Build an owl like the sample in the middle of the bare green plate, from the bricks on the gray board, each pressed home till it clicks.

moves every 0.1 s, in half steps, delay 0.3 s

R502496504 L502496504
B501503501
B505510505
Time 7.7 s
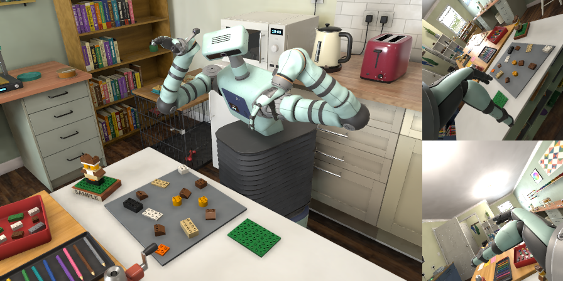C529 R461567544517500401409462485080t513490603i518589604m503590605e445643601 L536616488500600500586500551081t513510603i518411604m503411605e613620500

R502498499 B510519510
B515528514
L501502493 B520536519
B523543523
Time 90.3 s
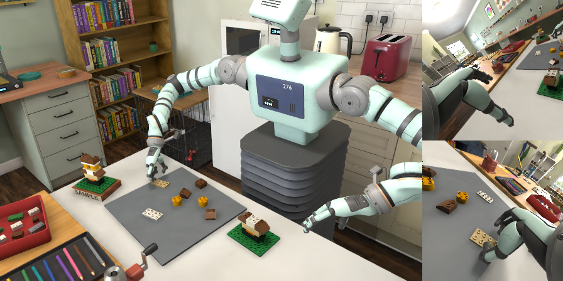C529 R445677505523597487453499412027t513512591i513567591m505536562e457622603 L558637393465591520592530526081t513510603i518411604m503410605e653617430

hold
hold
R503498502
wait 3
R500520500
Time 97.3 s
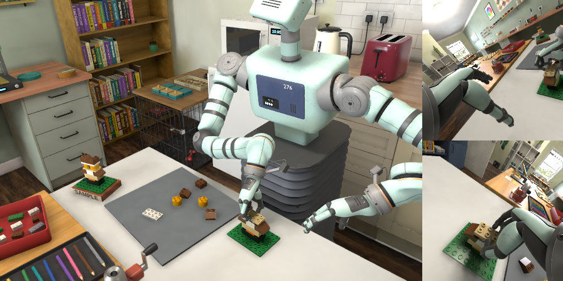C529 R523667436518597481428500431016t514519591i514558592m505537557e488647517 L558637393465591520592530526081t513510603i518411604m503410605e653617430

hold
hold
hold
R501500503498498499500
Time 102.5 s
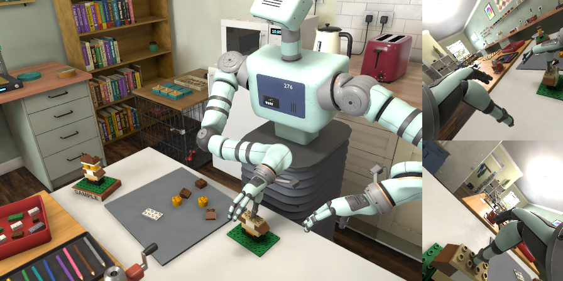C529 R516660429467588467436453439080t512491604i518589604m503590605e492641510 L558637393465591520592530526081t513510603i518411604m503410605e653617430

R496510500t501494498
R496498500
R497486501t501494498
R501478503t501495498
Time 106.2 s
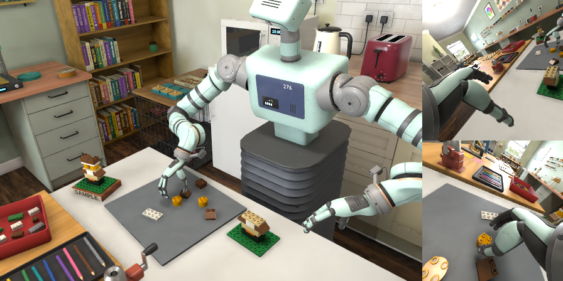C529 R462675476513595471409500459045t513511604i518568605m503569605e460645571 L558637393465591520592530526081t513510603i518411604m503410605e653617430

Ri500495500m500495500
R499498502t500503500i500495500m500495500
Rt500503500i500496500m500496500
Rt500499500m500495500
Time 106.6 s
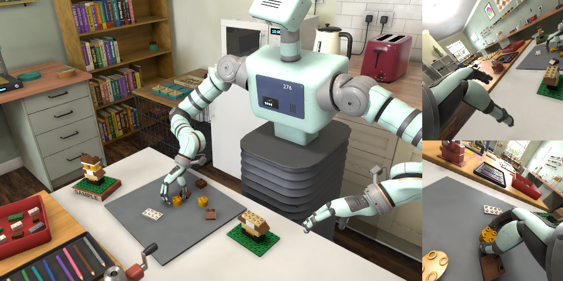C529 R462681477513595471409500459034t513516604i518562605m503562605e461646572 L558637393465591520592530526081t513510603i518411604m503410605e653617430

Ri500501500m500495500
Rt500503500i500498500m500500499
Rt500510499i500495499
Rt500509499i500496499m500501500
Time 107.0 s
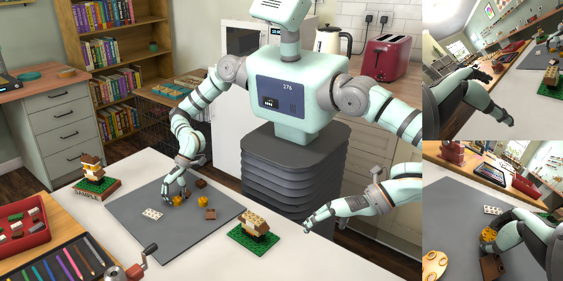C529 R462681477513595471409500459028t513516604i518558605m503557605e461646572 L558637393465591520592530526081t513510603i518411604m503410605e653617430

Ri500496499m500499500
Ri500495499m500497500
Rt501508499i500493499m500496499
R501496503
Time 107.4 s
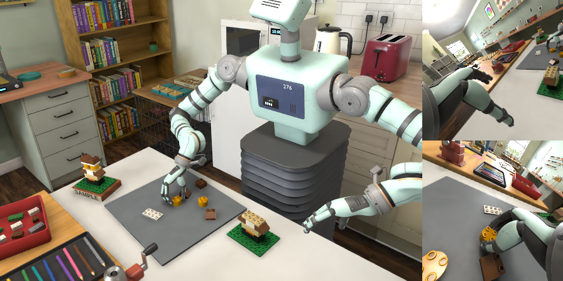C529 R462681477513595471409500459027t513518604i518558605m503558605e461646572 L558637393465591520592530526081t513510603i518411604m503410605e653617430

R504488500t501509498
R506476497
R520464489500498500500t501510498i499494498
R535456479500496500500e499500461
R551454467500492500500i499493498e504504445
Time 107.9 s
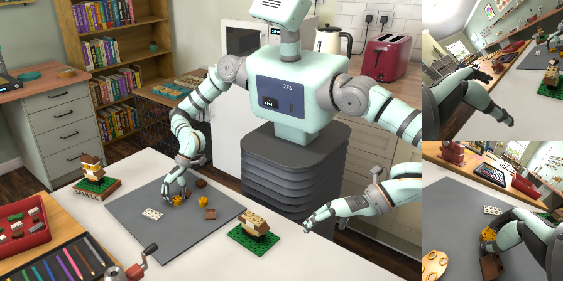C529 R463680477512595471409500459026t513518605i518557606m503557605e461647572 L558637393465591520592530526081t513510603i518411604m503410605e653617430

R562456459500488500500e510508434
R570460454500488500500t501510498e515510428
R571464453500488500500t501511498m501496499
R572468454498488499500i500492498
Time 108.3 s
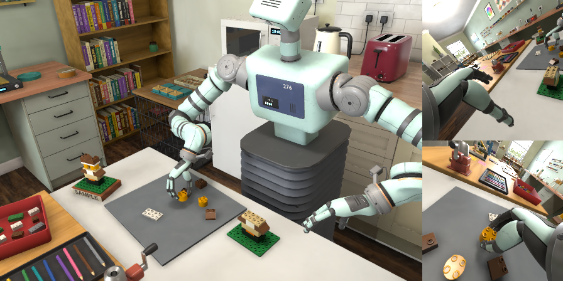C529 R470671472513595472410500456026t513518604i518557605m503557605e462647564 L558637393465591520592530526081t513510603i518411604m503410605e653617430

R572472454498486499500
R572474454500486500500e530498427
R573478452500488500500e532492428
R573480452498488499500e536492433
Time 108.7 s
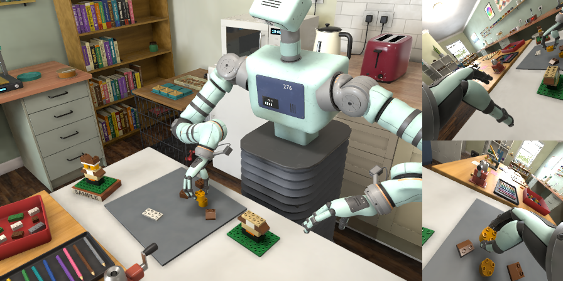C529 R486664461516595473414499448026t513518604i518557605m504557605e467649547 L558637393465591520592530526081t513510603i518411604m503410605e653617430

R575482453498488499500e537488436
R575486453498488499500
R573490452498488499500
R570496454498488499500
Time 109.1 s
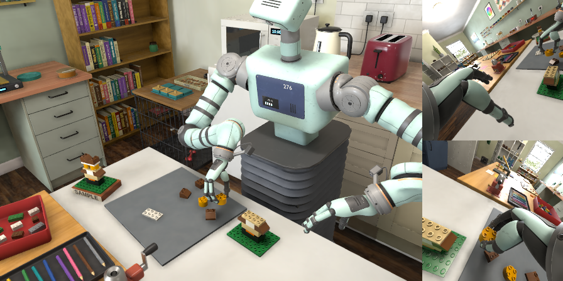C529 R500660451518595475419500441026t513518604i518557605m504557605e474649532 L558637393465591520592530526081t513510603i518411604m503410605e653617430

R562502459498488499500e530480455
R544508472500492500500e518482469
R527512485500496500500
R512512495498498499500
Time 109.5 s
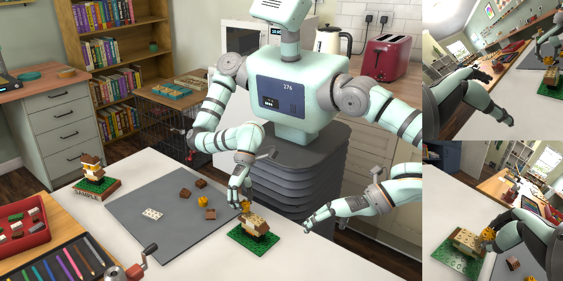C529 R518658438521595477426500433026t513518604i518557605m504557605e484646519 L558637393465591520592530526081t513510603i518411604m503410605e653617430

R503506499
hold
R501498503
hold
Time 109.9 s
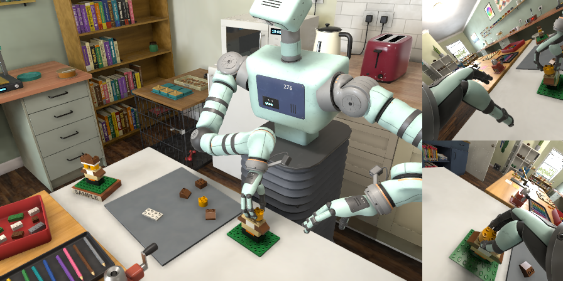C529 R526661434521595477429500430026t513518604i518557605m504557605e487644515 L558637393465591520592530526081t513510603i518411604m503410605e653617430

hold
R501498503502502501500
R499500502504504500500
R500502500
R501502503502502501500t502512498
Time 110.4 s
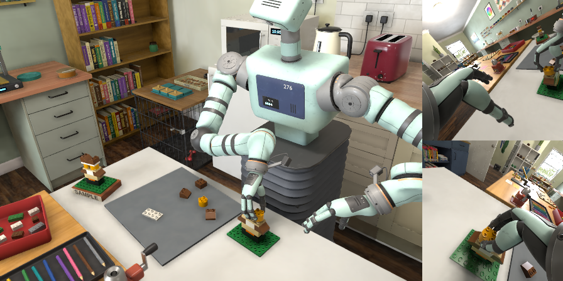C529 R526662433522595477428500430026t513518604i518557605m504557605e487644515 L558637393465591520592530526081t513510603i518411604m503410605e653617430

hold
hold
R499498502
hold
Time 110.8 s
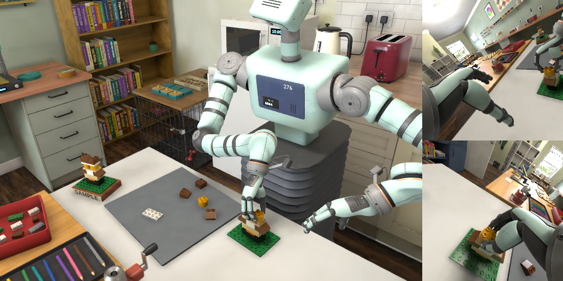C529 R526663433521596479427501432026t513519605i518557605m504557605e488644514 L558637393465591520592530526081t513510603i518411604m503410605e653617430

Rt501509498i499494499m500497499
Rt500503500i500498500m500499500
R501496503t500499500i500501500m500501500
Rt500499500i500501500m500502500
R501492503t500498500i500502500m500502500
R501476503502500504500t500498500i500502500m500503500
R499464502505500507500t500495500i500506500m500506500
R496472495512498511500t500496500m500506500e512476475
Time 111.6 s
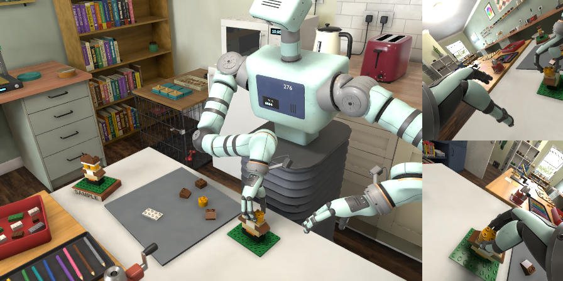C529 R526663433521596479427501432028t513517605i518558606m504558605e488644514 L558637393465591520592530526081t513510603i518411604m503410605e653617430

R493488489516498516500t500498500e504462465
R490494485517498519500e498452462
R487494486518498517500e497450464
R486494488514498515500e501454470
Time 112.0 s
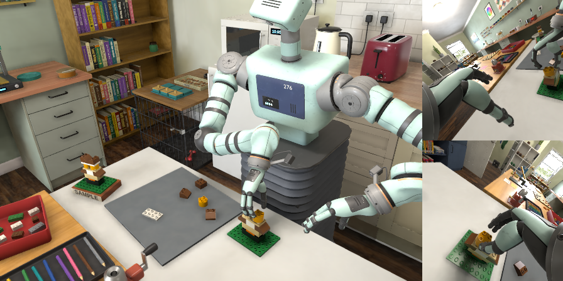C529 R525658433516597484427501431038t513513605i518564606m504563605e491641511 L558637393465591520592530526081t513510603i518411604m503410605e653617430

R488494489511498513500e502464476
R494502494e502482488
R497510501e501498498
R500512504
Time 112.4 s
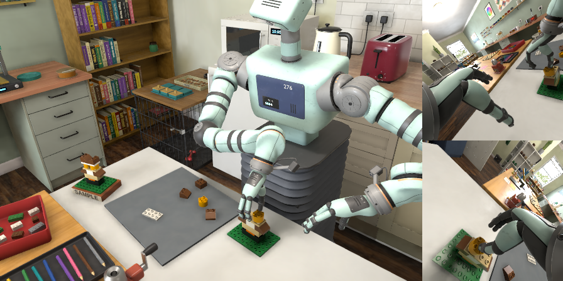C529 R522657429503600497428500430040t513513605i518565606m504565605e490631503 L558637393465591520592530526081t513510603i518411604m503410605e653617430

R500512504
R499510502t499501500
R498512503
R498514503
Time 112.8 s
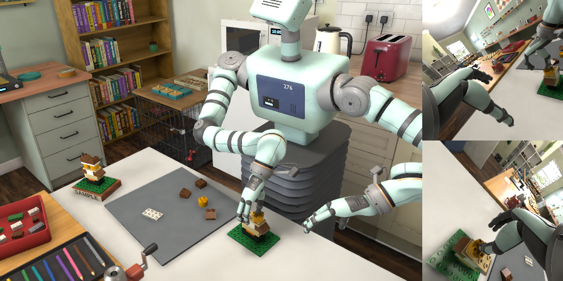C529 R521659428500600500429500430040t513513605i518565606m504565605e490630502 L558637393465591520592530526081t513510603i518411604m503410605e653617430

R498516503t499501500
R498518503
R498516503
R499510502
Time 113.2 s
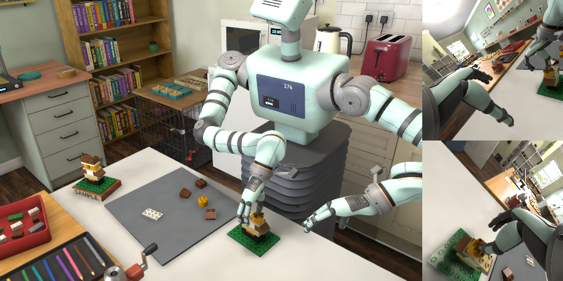C529 R521660429501600500429500430039t513513605i518565606m504565605e490630502 L558637393465591520592530526081t513510603i518411604m503410605e653617430

R499502502
R499490502
R501480503t499501500
R502480504
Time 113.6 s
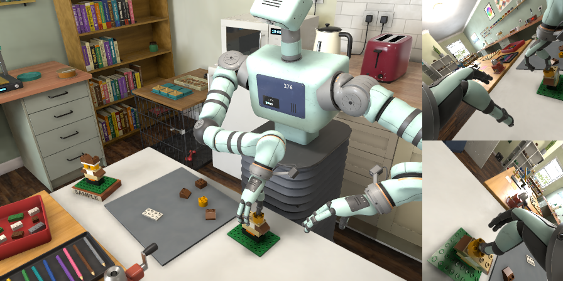C529 R521660429501600500429501430039t513513604i518565606m504565605e491630502 L558637393465591520592530526081t513510603i518411604m503410605e653617430

R502488505
Rt500499500
hold
R497498505t501497500i500503500m500502500
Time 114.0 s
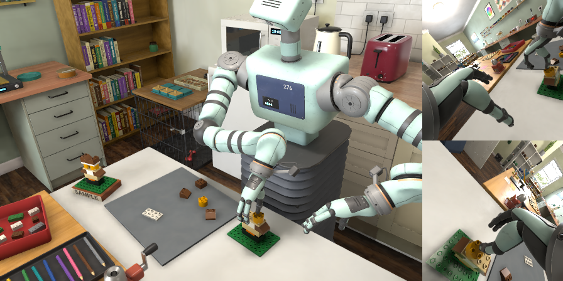C529 R521658428500600500429500430039t512514604i518565606m504565605e491630502 L558637393465591520592530526081t513510603i518411604m503410605e653617430

R487500518498504499500t501495500i500506500m500505500
R476504535496506495500m500505500
R461508552492508493500e456530542
R450510564491510492500t500498500e446534554
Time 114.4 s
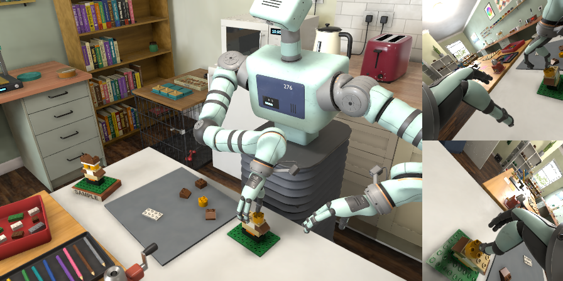C529 R521658429500600500429500430040t512513604i518565606m504566605e491630502 L558637393465591520592530526081t513510603i518411604m503410605e653617430

R447512569492512493500e448536563
R446514571492512493500
R447516569492512493500
R447516569492510493500
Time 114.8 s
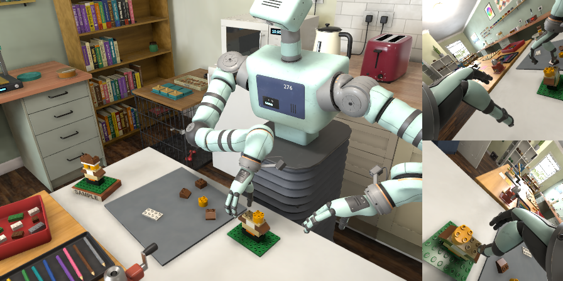C529 R513660438504600494425499434049t513509604i518571606m504570605e481636512 L558637393465591520592530526081t513510603i518411604m503410605e653617430

R447516569491510492500
R447518569491512492500e456510585
R447520569492512493500e460502587
R451522566492510493500e465500590
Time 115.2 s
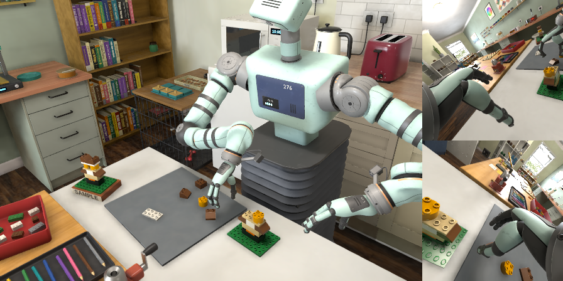C529 R502664453509599487419499441050t513508604i518571606m504570605e471644528 L558637393465591520592530526081t513510603i518411604m503410605e653617430

R457524556491510495500e472498581
R465524545493510496500
R479518529495506497500
R491512516
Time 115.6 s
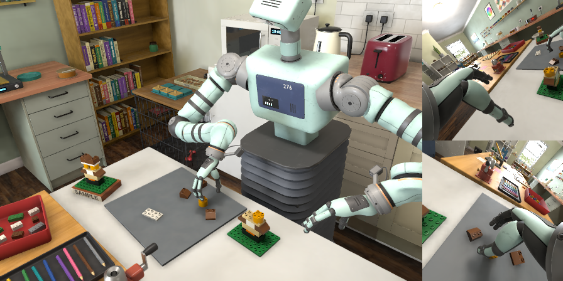C529 R490668468513597478415500448050t513508604i518571606m504570605e462645549 L558637393465591520592530526081t513510603i518411604m503410605e653617430

hold
R499500502500502500500
hold
hold
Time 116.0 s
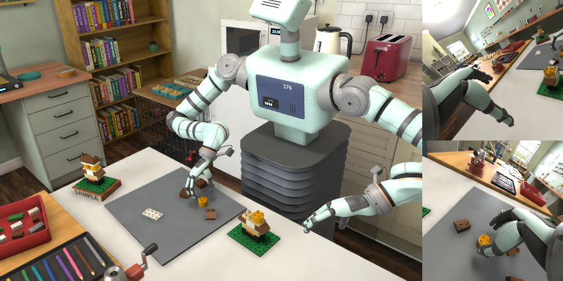C529 R485672474514595474412500452050t513508604i518571606m504570605e460645559 L558637393465591520592530526081t513510603i518411604m503410605e653617430

R498518503t500503500i499498500m500497500
R498536503t500505500i499496500m500495500
R498532503t500505500i500496500m500495500
R499520502t500505500i500495500m500495500
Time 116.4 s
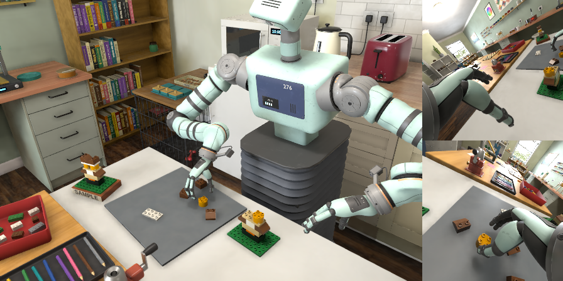C529 R485673474514595474412500452050t513508604i518571606m504570605e460645559 L558637393465591520592530526081t513510603i518411604m503410605e653617430

R501510503t500504500i500495500m500495500
Rt500504500i500495500m500495500
Rt500504500i500494500m500495500
Rt500504500i500494500m500495500
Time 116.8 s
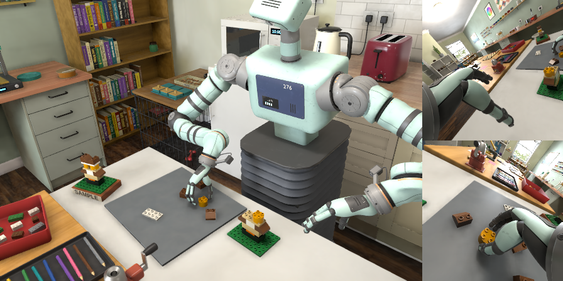C529 R484680474514595474412500452040t513513605i518566606m504565605e461647561 L558637393465591520592530526081t513510603i518411604m503410605e653617430

Rt500504500i500494500m500495500
Rt499501500i500493500m500494500
Rt500502499i500497499m500499499
Rt500507499i500496499m500499499
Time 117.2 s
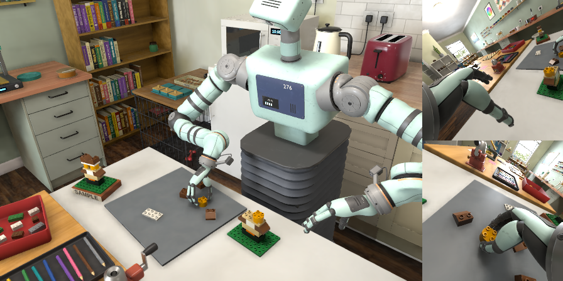C529 R484681474514595474412500452029t513517605i518560606m504559606e461647562 L558637393465591520592530526081t513510603i518411604m503410605e653617430

Rt501513498i500495498m500499499
Rt501513497i500494498m500497499
Rt501513498i499492498m500496499
hold
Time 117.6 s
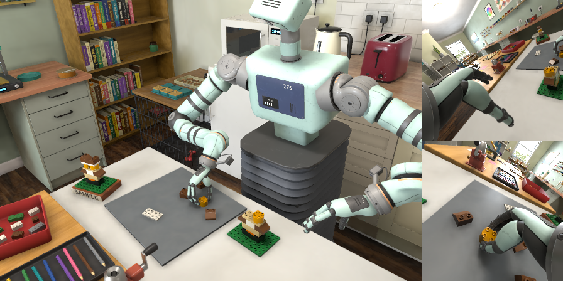C529 R484681474514595474412500452028t513517604i518557606m504557605e461647562 L558637393465591520592530526081t513510603i518411604m503410605e653617430

R501496503t501511498m500495499
R502486501i500491498e495494493
R505474496e496494486
R514460487500498500500e501498473
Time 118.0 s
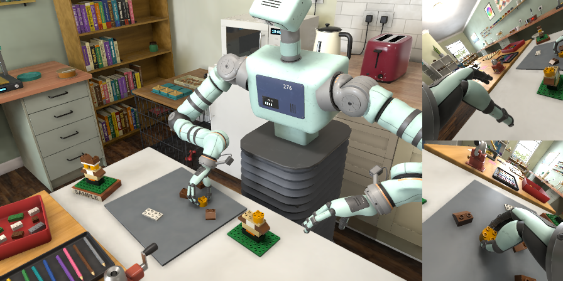C529 R484681474514595474412500452026t513519605i518557606m504557605e461647562 L558637393465591520592530526081t513510603i518411604m503410605e653617430

R526448478500494500500e506500457
R538446466500492500500e510500441
R545450457500488500500
R549456454500486500500
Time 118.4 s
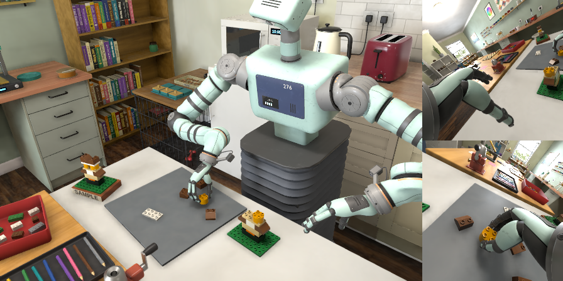C529 R485677473514595474412500452026t513518605i518557606m503557606e461646558 L558637393465591520592530526081t513510603i518411604m503410605e653617430

R550460452498488499500
R554464450498488499500
R555468448500486500500e524484429
R555474448500486500500e524480433
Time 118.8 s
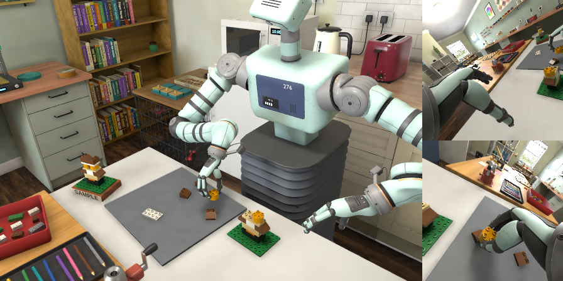C529 R495665463517596475417500445026t513518605i518557606m503556606e465646544 L558637393465591520592530526081t513510603i518411604m503410605e653617430

R555480448498488499500e528482438
R556488449498488499500e530482443
R552498453497490501500e529484452
R537508468497492501500
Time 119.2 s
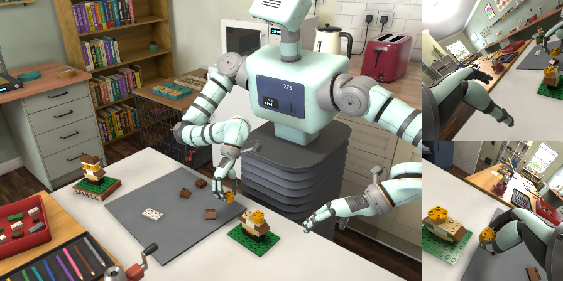C529 R508659451519596477423500437026t513518605i518557606m503556606e471643529 L558637393465591520592530526081t513510603i518411604m503410605e653617430

R519514483
R506512494
R502506501
hold
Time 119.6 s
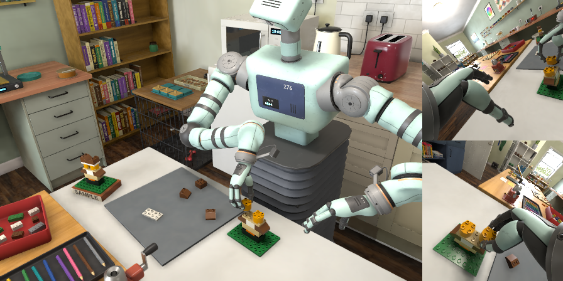C529 R518659442520596478427500432026t513518605i518557606m503556606e477640519 L558637393465591520592530526081t513510603i518411604m503410605e653617430

R501498503
hold
hold
R503500499503500502500
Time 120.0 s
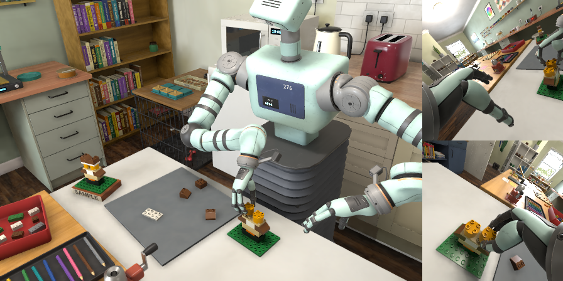C529 R519661440520595478428499431026t513518605i518557606m503556606e478641518 L558637393465591520592530526081t513510603i518411604m503410605e653617430

R506502497505502503500
R506500497503502502500
R502500501
R499500502
R499502502
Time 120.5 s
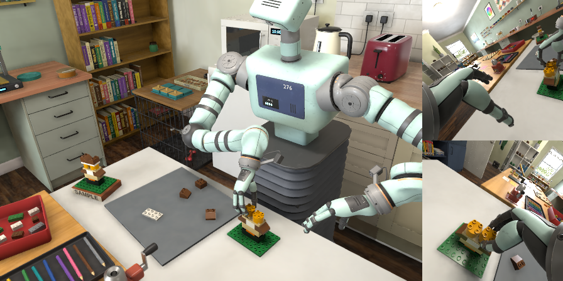C529 R520662439519596480427500431026t513518605i518557606m503556606e479641517 L558637393465591520592530526081t513510603i518411604m503410605e653617430

hold
hold
R501498503t501509498i499494499m500497499
R501496503t500503500i500498500m500499500
